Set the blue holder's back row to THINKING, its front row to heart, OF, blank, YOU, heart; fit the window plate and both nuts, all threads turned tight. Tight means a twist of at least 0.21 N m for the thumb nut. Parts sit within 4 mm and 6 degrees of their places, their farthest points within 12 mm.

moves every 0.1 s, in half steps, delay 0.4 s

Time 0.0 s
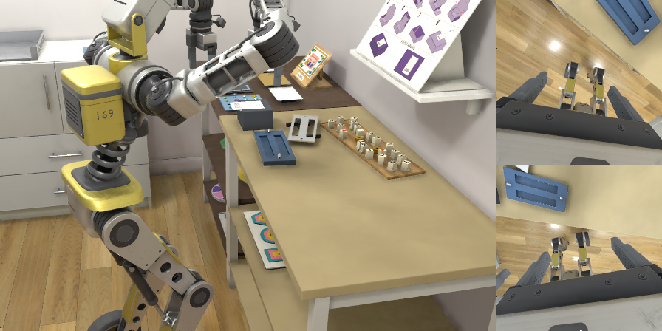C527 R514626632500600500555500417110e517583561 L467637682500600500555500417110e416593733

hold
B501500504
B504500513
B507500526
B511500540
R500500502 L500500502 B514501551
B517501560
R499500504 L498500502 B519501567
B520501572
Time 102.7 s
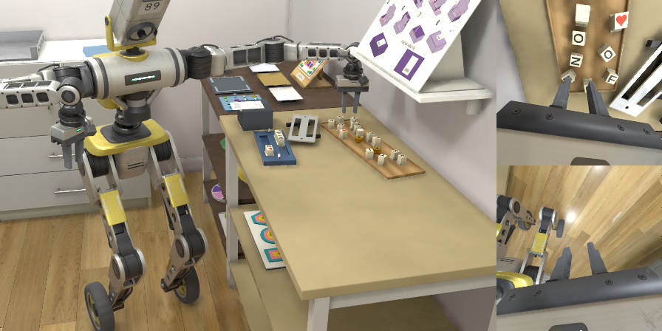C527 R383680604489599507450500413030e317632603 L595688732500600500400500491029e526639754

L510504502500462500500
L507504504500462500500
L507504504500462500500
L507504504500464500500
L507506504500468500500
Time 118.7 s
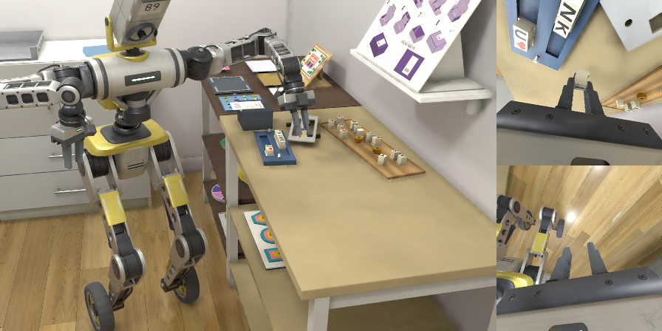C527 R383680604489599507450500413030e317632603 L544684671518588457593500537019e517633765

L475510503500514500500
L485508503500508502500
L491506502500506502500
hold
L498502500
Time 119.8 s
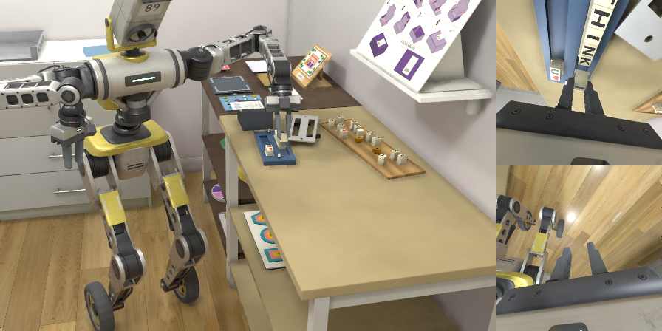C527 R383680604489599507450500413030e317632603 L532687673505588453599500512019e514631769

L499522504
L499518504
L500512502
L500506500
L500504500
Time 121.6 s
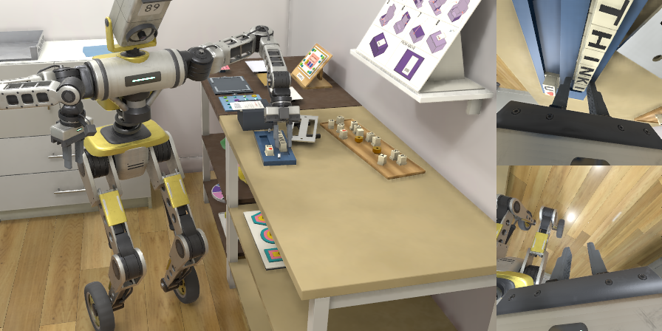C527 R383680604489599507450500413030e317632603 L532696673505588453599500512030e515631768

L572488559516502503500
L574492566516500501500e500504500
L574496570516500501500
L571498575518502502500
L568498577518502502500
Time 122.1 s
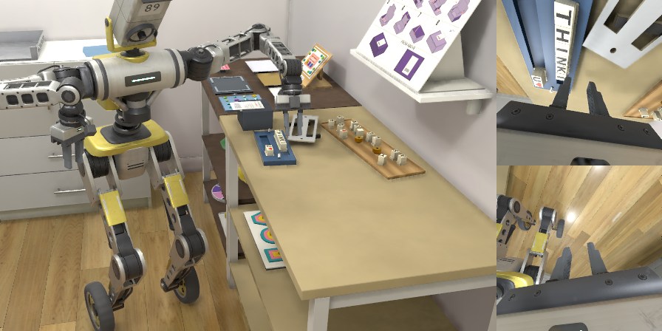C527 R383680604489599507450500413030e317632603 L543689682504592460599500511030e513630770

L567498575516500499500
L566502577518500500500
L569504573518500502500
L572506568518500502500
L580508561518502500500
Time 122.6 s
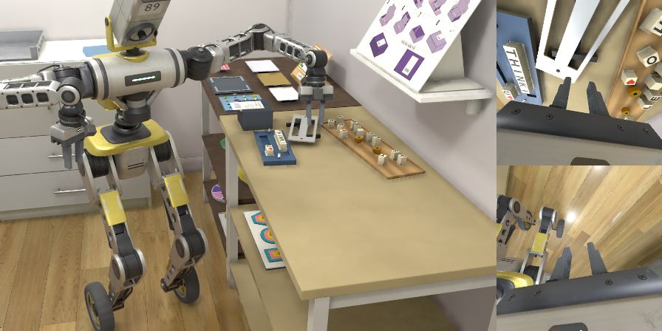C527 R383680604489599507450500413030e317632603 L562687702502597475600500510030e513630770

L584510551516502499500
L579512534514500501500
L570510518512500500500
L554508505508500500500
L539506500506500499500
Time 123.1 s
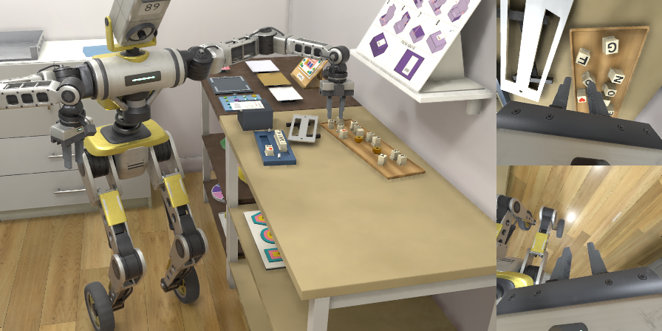C527 R383680604489599507450500413030e317632603 L582689720501600491600500509030e518632764

L527504499
L517504497504500499500
L507502497502500498500
L502500498
hold
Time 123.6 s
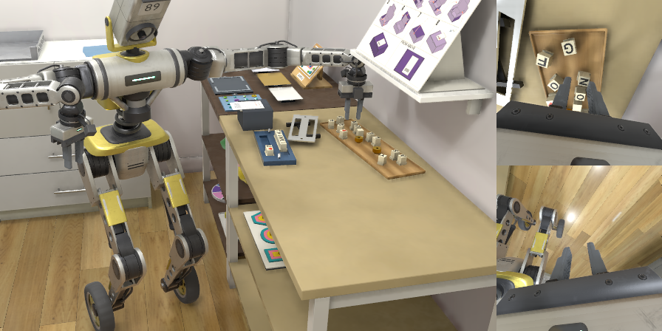C527 R383680604489599507450500413030e317632603 L597691724499600499600501509030e528642748

hold
L502514500
L502528502500498500500
L502532500
L500526500
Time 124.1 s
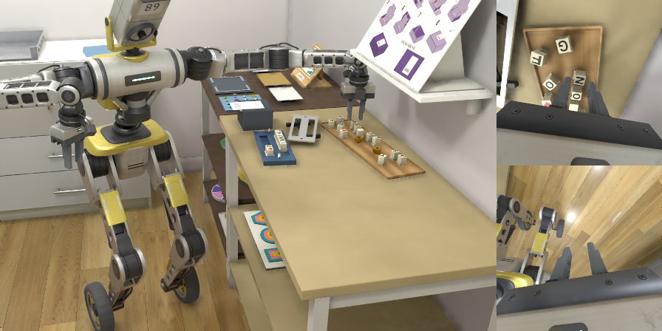C527 R383680604489599507450500413030e317632603 L598691724500600500600500509030e530643745

hold
L500504500
L500500500
hold
L500500500500500500480
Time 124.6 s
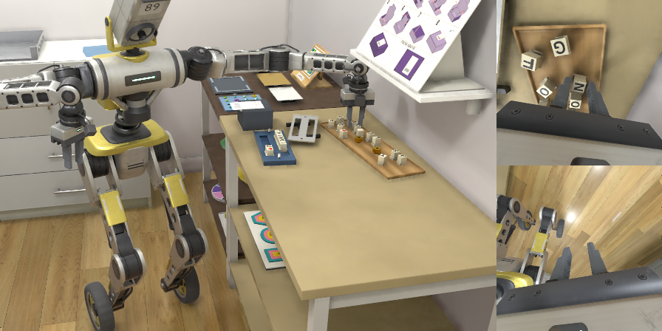C527 R383680604489599507450500413030e317632603 L598698724500600500600500509030e530644745

hold
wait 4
L500482500
L498464502
L487452505
L469452510
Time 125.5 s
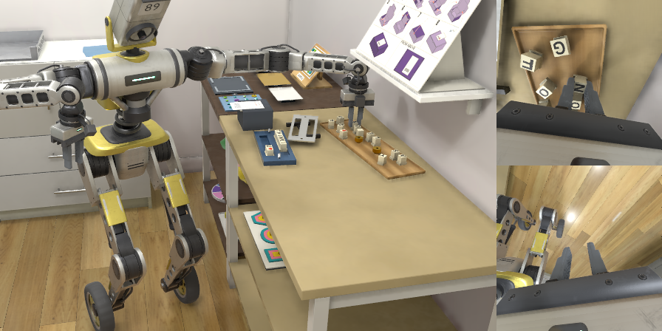C527 R383680604489599507450500413030e317632603 L599698724500600500600500510019e530644745

L440466513
L414484511500500500500e448452587
L401492494e443460578
L402496472e454468554
L412496450e476482526
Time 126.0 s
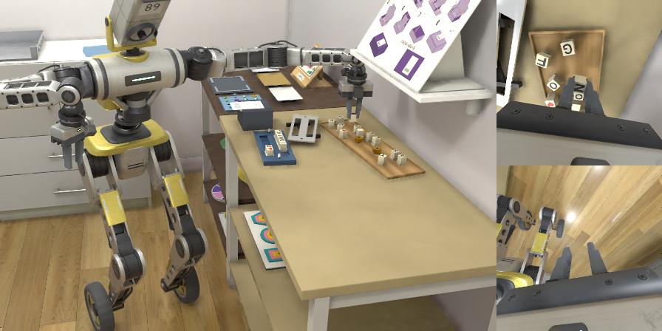C527 R383680604489599507450500413030e317632603 L595689725500600500600500510019e528641750

L426492432500498502500
L439492418
L446492412
L451494411
L451496411
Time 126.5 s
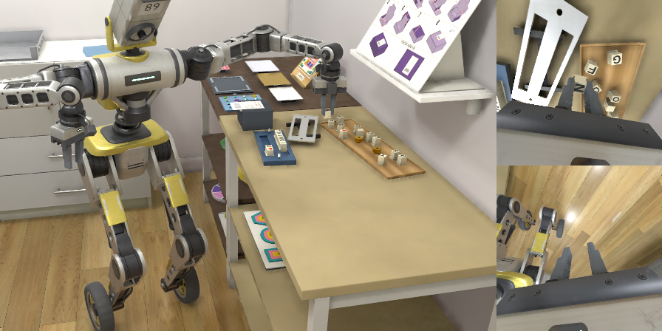C527 R383680604489599507450500413030e317632603 L571686721501600500600499509019e516631767

L448498412
L446498414
L441502419500498502500
L436506424
L439508437
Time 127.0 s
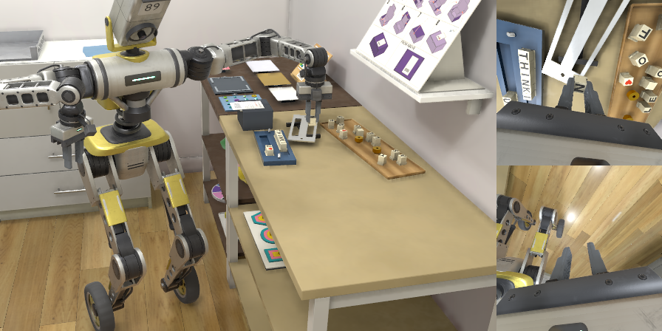C527 R383680604489599507450500413030e317632603 L556684697500600500599500510019e521635760

L447510451
L458512463
L470512476
L482512486
L491510492
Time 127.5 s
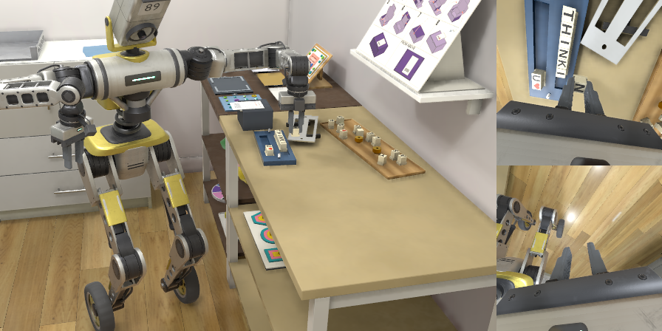C527 R383680604489599507450500413030e317632603 L539685675500600500599500511019e530643744

hold
hold
L500500500
hold
L500502500
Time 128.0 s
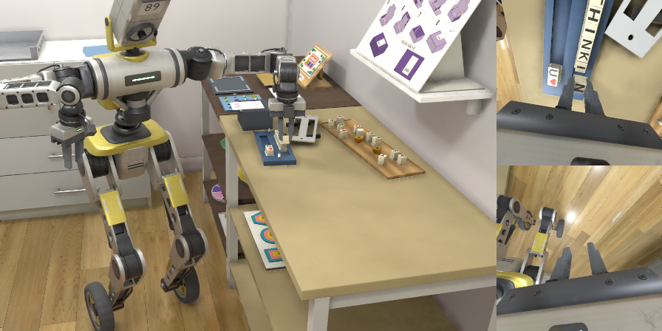C527 R383680604489599507450500413030e317632603 L533688670500600500599500511019e531645741

L500514500
L500528502
L500532502
L500528502
L499520504
L499516504
L500512502
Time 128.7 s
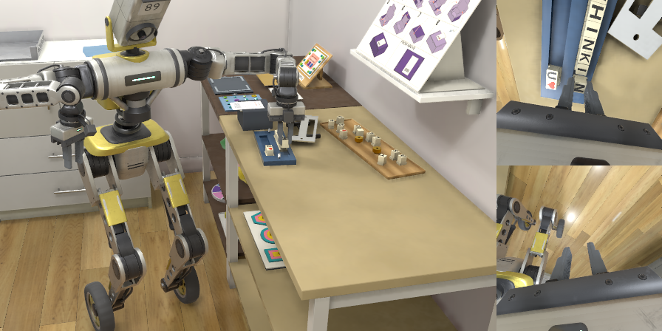C527 R383680604489599507450500413030e317632603 L533692670500600500599500511019e531646741

L500508500
hold
L502502500500498498500
hold
L500500500500500500500
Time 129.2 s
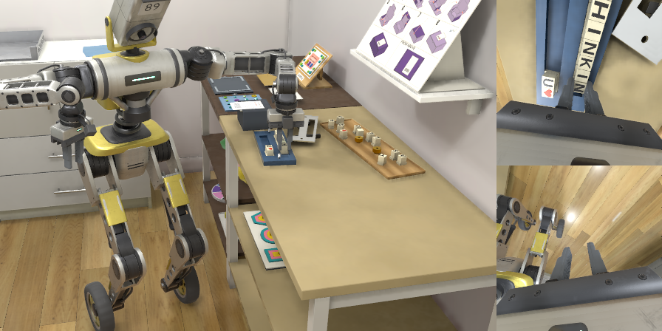C527 R383680604489599507450500413030e317632603 L532697671500600500599500511019e531646742

L500500500500500500511
hold
hold
hold
hold
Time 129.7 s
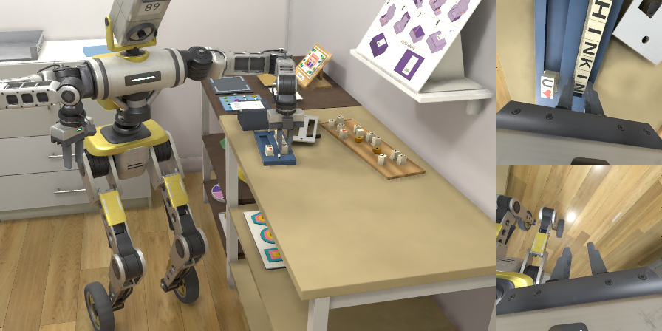C527 R383680604489599507450500413030e317632603 L533697671500600500599500512019e531646742

hold
L500482500
L503466505500502500500
L516462520500510500500
L531466539500520500500
L544476554500528502500
L554484564500534500500
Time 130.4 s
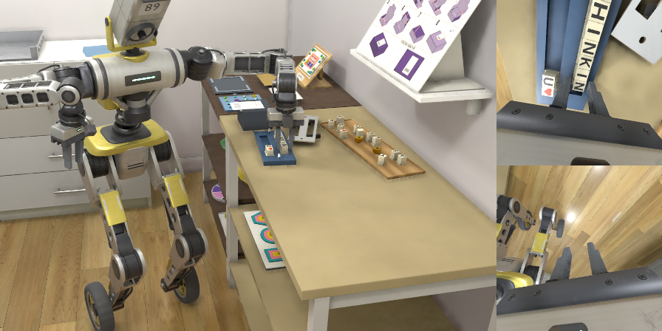C527 R383680604489599507450500413030e317632603 L533695671500600500599500512030e531646742

L558490567500536500500
L556492568500536500500
L556494566500536500500
L556496566500536500500e477486534
L558498569500536500500
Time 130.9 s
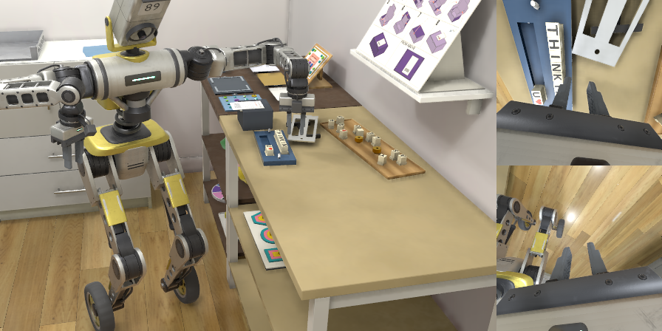C527 R383680604489599507450500413030e317632603 L544688684500600500599500488030e527639752

L558498569500536498500
L556500568502536498500
L556502566502536500500
L558504567500536500500
L558506567500536500500
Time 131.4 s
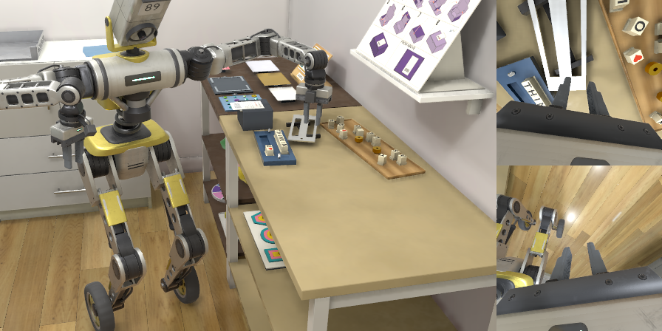C527 R383680604489599507450500413030e317632603 L559686702500600500590500456030e520634762

L556506568500536498500
L554508566500536498500
L549510559500532500500
L541512549500528500500
L531512537502520498500
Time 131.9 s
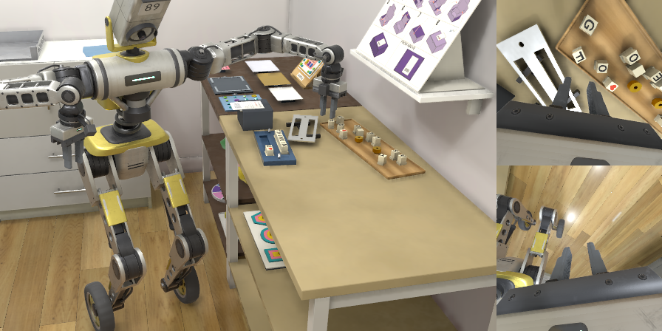C527 R383680604489599507450500413030e317632603 L575687721500600500571500429030e517631765

L524510525502514498500
L515508515500510500500
L508508510500506500500
hold
hold
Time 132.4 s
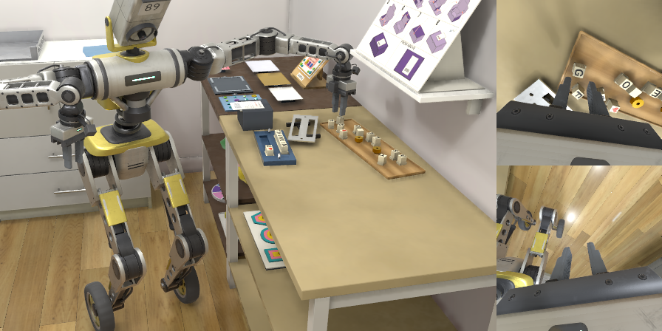C527 R383680604489599507450500413030e317632603 L586690735500600500551500414030e519633763

hold
L500514500
L500530500500498500500
L500532500
L500524500
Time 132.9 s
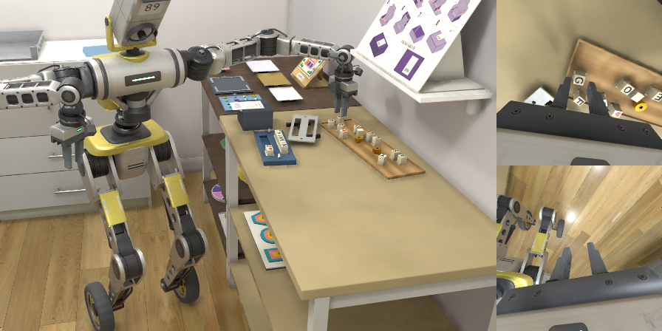C527 R383680604489599507450500413030e317632603 L587691736500600500548500412030e520633762

L500512500
L500504500
hold
hold
L500500500500500500480
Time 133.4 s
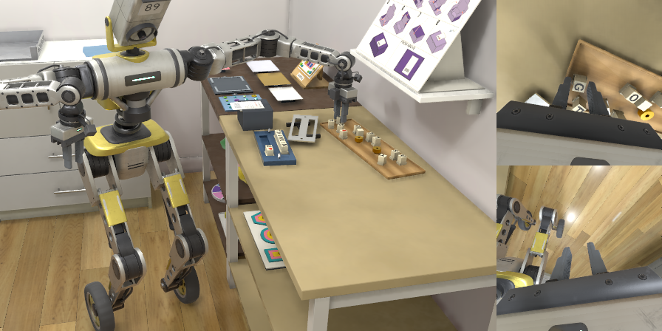C527 R383680604489599507450500413030e317632603 L587698736500600500548500412030e520634762

hold
hold
hold
hold
hold
L500482500
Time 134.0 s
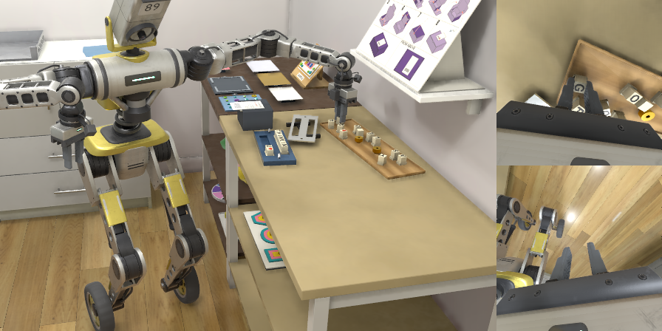C527 R383680604489599507450500413030e317632603 L587698736500600500548500412019e520634761

L498464498500498500500
L487454483500492500500
L472456466500484500500e489494512
L456466446500474500500e489496514
L444478434500466500500e489494512
L439486429500464500500e492496509
L439490429500464502500
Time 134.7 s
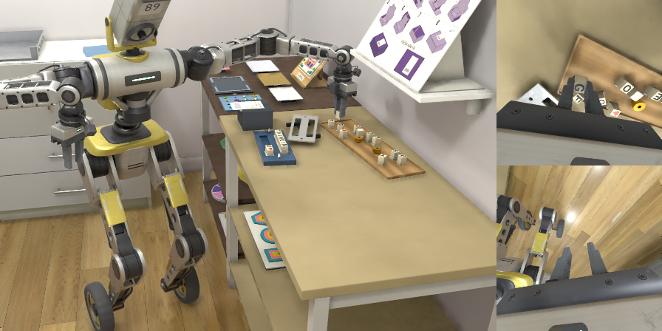C527 R383680604489599507450500413030e317632603 L585690734500600500552500415019e520633762

L439490429498464502500
L439492427498464502500
L441494427500464500500
L444496425500464500500
L444496425500464502500
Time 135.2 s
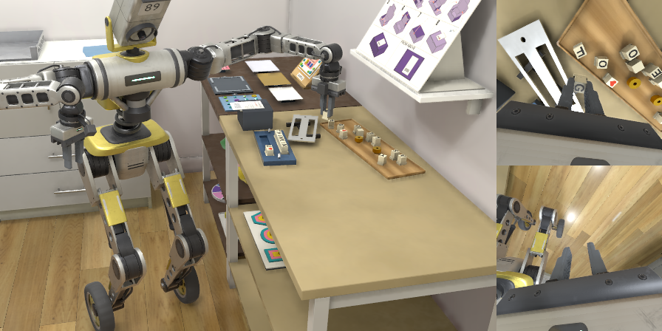C527 R383680604489599507450500413030e317632603 L570685716500600501576500435019e517632765

L444498423500464502500
L446500424500462500500
L446502424500462500500
L446504422498464500500
L450506425498464500500
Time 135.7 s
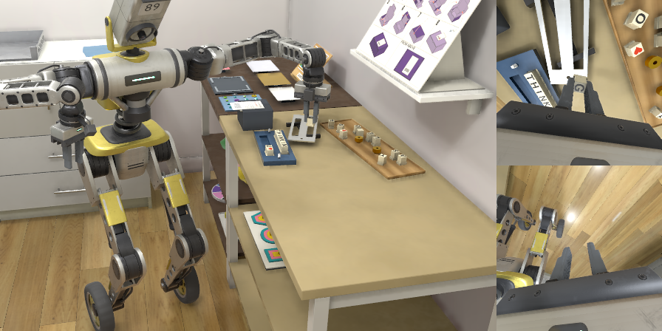C527 R383680604489599507450500413030e317632603 L554683695500600500593500463019e521634760

L454508434500468500500
L460510443500474500500e519520447
L470512457500480502500
L478512469500486502500
L485512483500490500500
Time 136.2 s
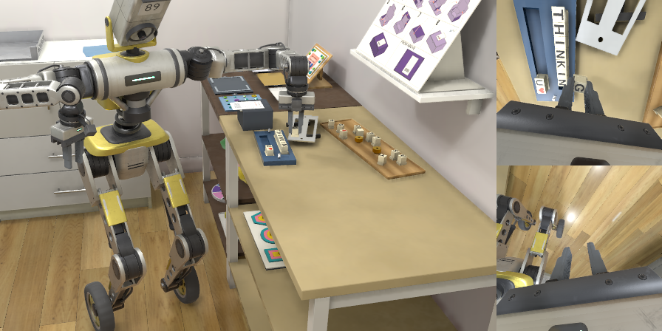C527 R383680604489599507450500413030e317632603 L540685675500600500600500497019e529642746

L492508490
L497504495
hold
hold
hold
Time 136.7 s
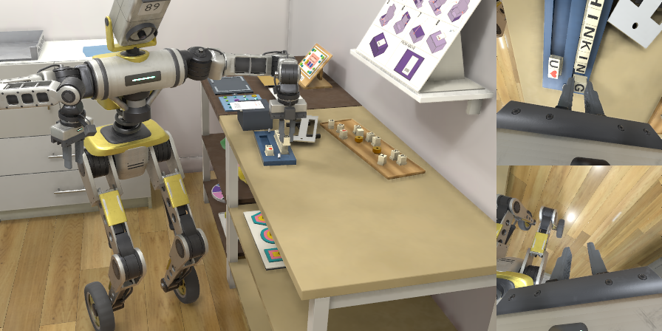C527 R383680604489599507450500413030e317632603 L533687666500600500599500511019e532647736

L502516502500498500500
L500530502
L500532500
L500526500
L500522500
L500518500
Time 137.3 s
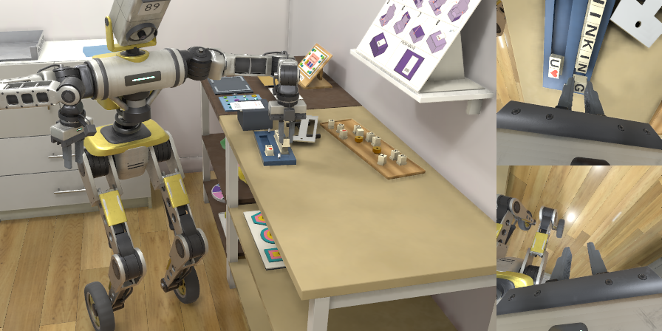C527 R383680604489599507450500413030e317632603 L533689665500600500599500512019e533647736

L500512500
L500508500
hold
hold
L500500500500500500511
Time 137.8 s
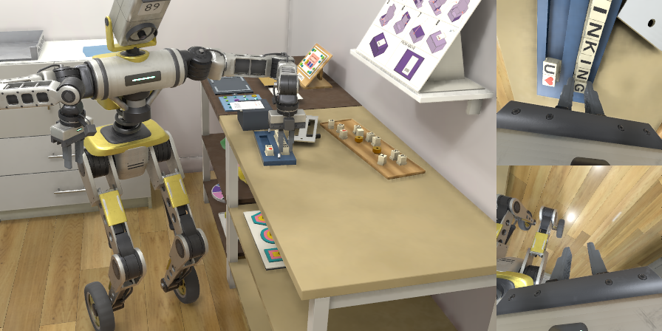C527 R383680604489599507450500413030e317632603 L533696665500600500599500512019e532648737

hold
hold
hold
hold
hold
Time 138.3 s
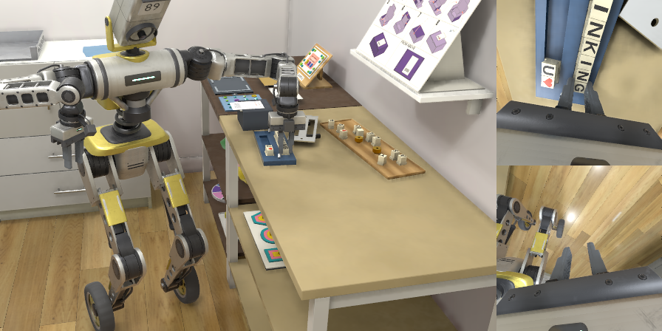C527 R383680604489599507450500413030e317632603 L533697665500600500599500512026e532649737

L500482500
L504464501500502500500
L516460511500512500500
L532468525500522500500
L544476533497528495500
L550484537496532489500
L548488536495532483500
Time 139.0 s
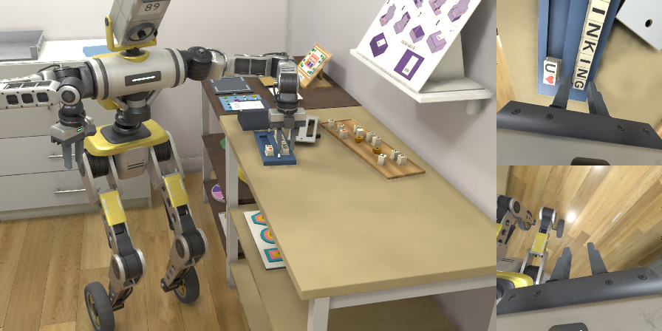C527 R383680604489599507450500413030e317632603 L534693665500600500599500512030e532648737

L544490533494530478500
L540492533495528476500
L541494531496528477500
L541494531497526475500
L541494531497526473500
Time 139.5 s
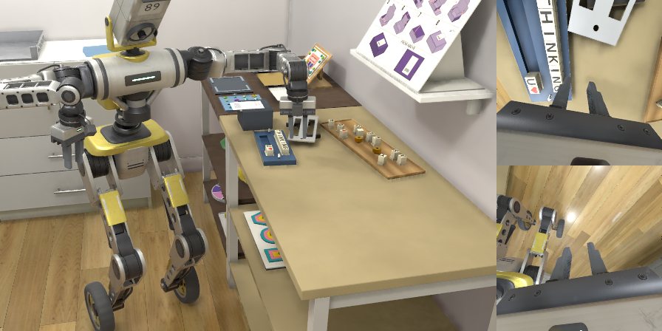C527 R383680604489599507450500413030e317632603 L545687674507600497599492486030e529643746

L539496530497526475500
L541496531499526475500
L546496534503526476500
L548498536506528479500e474484527
L551500539509530485500e479490522
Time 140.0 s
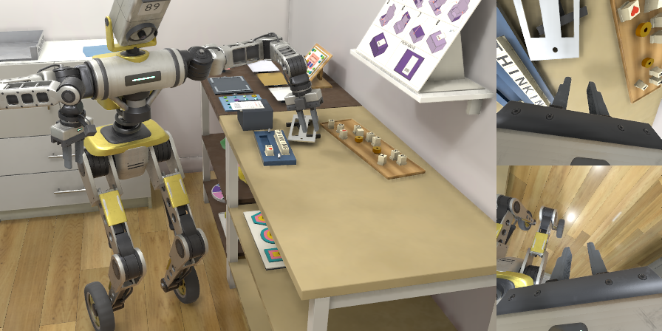C527 R383680604489599507450500413030e317632603 L556685682529595489587469462030e522635759

L553500541512532490500
L555504542516532491500
L553508541516532493500
L548510536513528495500
L539510530511524494500
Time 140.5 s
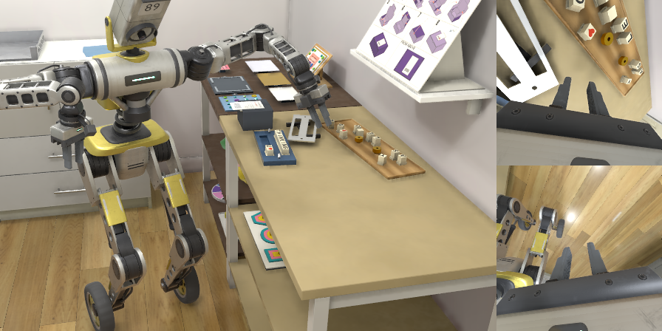C527 R383680604489599507450500413030e317632603 L569685692543589482566456440030e515629767

L530510522509518496500
L521510516507514497500
L513510509504508499500
L507508505502504498500
L504504503502502498500
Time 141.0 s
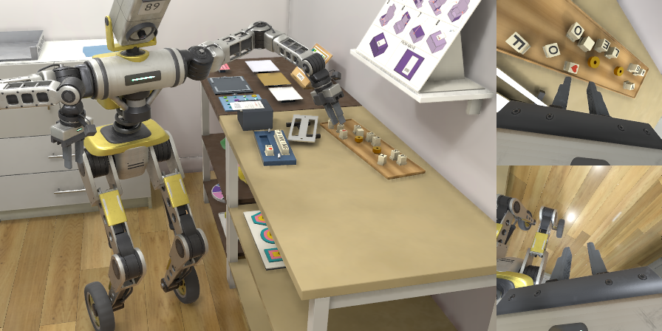C527 R383680604489599507450500413030e317632603 L582687702543588481544461419030e514628768

hold
hold
L500508498504500509500
L502518498508500520500
L502524500511500527500
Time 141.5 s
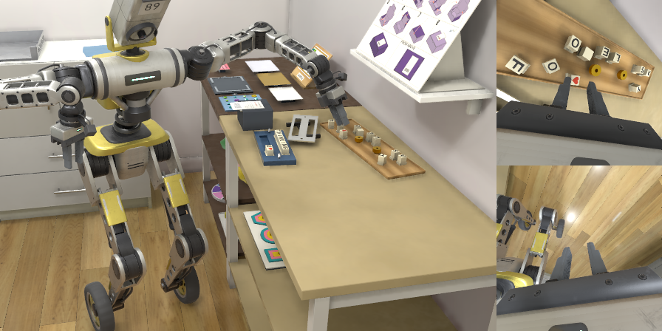C527 R383680604489599507450500413030e317632603 L585689705543588482537464414030e514628768

L500524500513500529500
L500520500512500531500
L500518500512500531500
L500514500513500529500
L500510500511500525500
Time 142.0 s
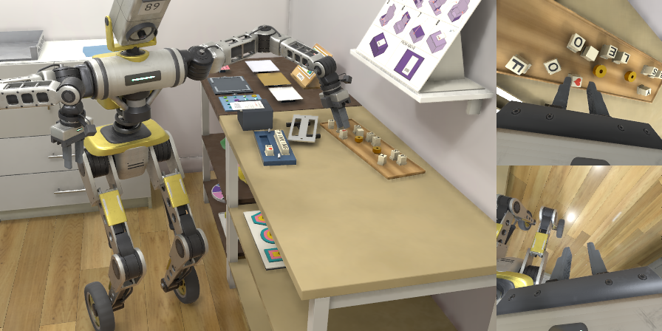C527 R383680604489599507450500413030e317632603 L586692705532594487541474413030e518631764

L500510500509500518500
L500510500506500509500
L500508500503500505500
hold
hold
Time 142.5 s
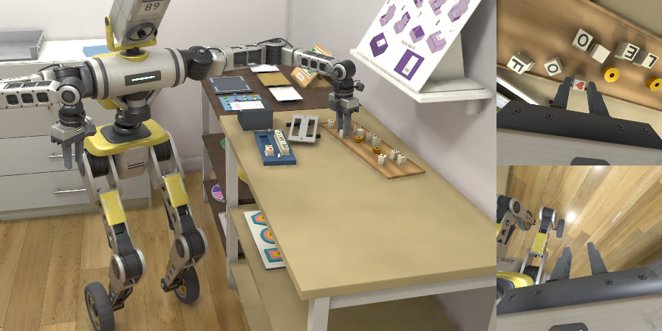C527 R383680604489599507450500413030e317632603 L586696705505600497545495411030e527640752

hold
L500500500500500500480
hold
hold
hold
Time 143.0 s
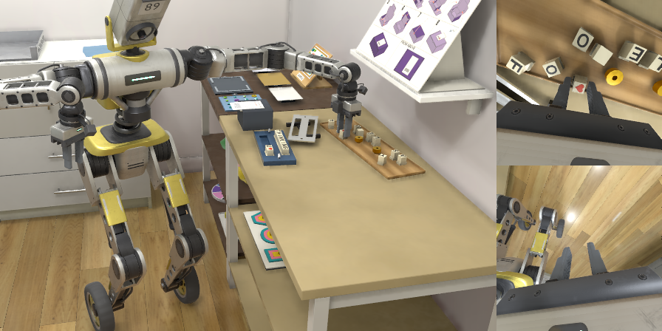C527 R383680604489599507450500413030e317632603 L586698705500600500545500411030e528642748

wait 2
L500494500499500496500
L500488500496500491500
L500488500493500482500
L502490502491500476500
L502486500487500471500
L500482500484500468500
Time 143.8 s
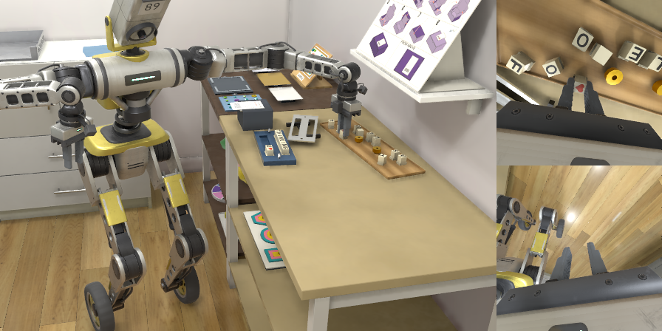C527 R383680604489599507450500413030e317632603 L586698705501600500545499411019e528642749

L498476500484500466500
L496472499484500468500e460472545
L484468499486492477500e464478538
L468468498487484485500
L448474496487476495500
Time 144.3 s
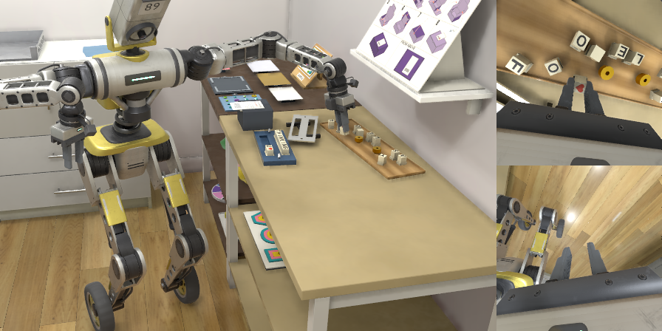C527 R383680604489599507450500413030e317632603 L586693705527596489542478412019e519631763

L432484492485470505500
L428488494484468507500
L428490494484468507500
L428492494485468511500
L430494494487468516500
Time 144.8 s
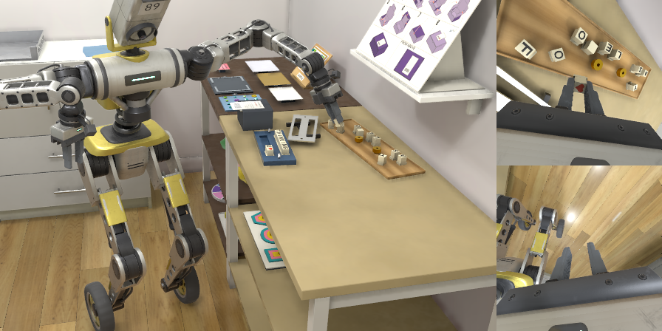C527 R383680604489599507450500413030e317632603 L579686704544588482547461421019e511626770

L434496495490468518500
L438498494496470522500
L442500494499472526500e512510492
L444500493501474527500
L446500495503474527500
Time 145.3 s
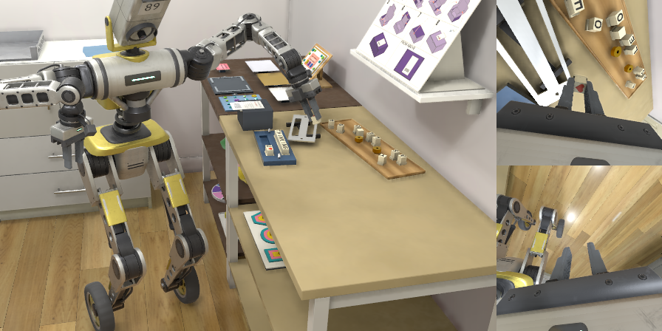C527 R383680604489599507450500413030e317632603 L559683702541590483571457445019e504622775

L446502495505474527500
L446504495505474525500
L446504495505472524500
L442506494506470522500
L440508494506470520500
